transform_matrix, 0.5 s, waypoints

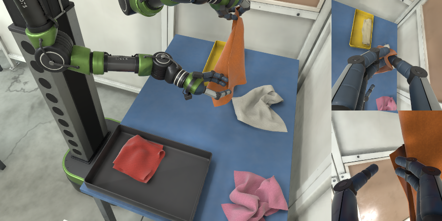R 624 -10 245, 85 46 -25, -48 88 0, 31, tips 0 -24 146, 12 24 147, -12 23 147. L 602 64 479, 26 68 -68, 94 -1 35, 0, tips 0 6 145, 12 -3 146, -12 -4 148. Base. Camera 682 -713 892, -24 61 -75, 93 37 0
right matrix: -0.217 -0.476 0.852 0.624 -0.115 0.879 0.462 -0.010 -0.969 0.002 -0.246 0.245; gripper: 0.031; thumb: 0.000 -0.024 0.146; index: 0.012 0.024 0.147; middle: -0.012 0.023 0.147
left matrix: -0.237 0.935 0.263 0.602 0.731 -0.006 0.682 0.064 0.639 0.354 -0.682 0.479; gripper: 0.000; thumb: 0.000 0.006 0.145; index: 0.012 -0.003 0.146; middle: -0.012 -0.004 0.148
base: 0.000 0.000 0.000

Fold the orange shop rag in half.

right matrix: -0.217 -0.476 0.852 0.624 -0.115 0.879 0.462 -0.010 -0.969 0.002 -0.246 0.244; thumb: 0.000 -0.025 0.146; index: 0.012 0.023 0.146; middle: -0.012 0.024 0.146
left matrix: -0.237 0.935 0.263 0.602 0.731 -0.006 0.682 0.064 0.640 0.354 -0.682 0.480; thumb: 0.000 -0.017 0.133; index: 0.012 0.012 0.138; middle: -0.012 0.016 0.137
base: 0.001 0.000 0.000
